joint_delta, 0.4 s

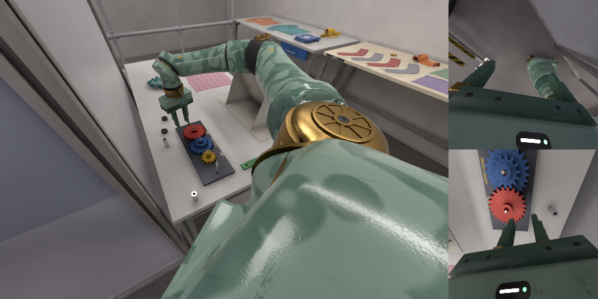R joints 101 64 -107 82 -115 93 7, 500 -458 964, 0 -1 -100, 30 95 -1, 34. L joints -12 133 6 111 146 -74 43, 410 389 1099, 0 -1 -100, 0 -100 1, 110. Torso joints 348. Base. Head -62 48. Camera 100 -70 1382, 31 -59 -74, -88 -47 0

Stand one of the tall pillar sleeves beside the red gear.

R485485522491493512682500
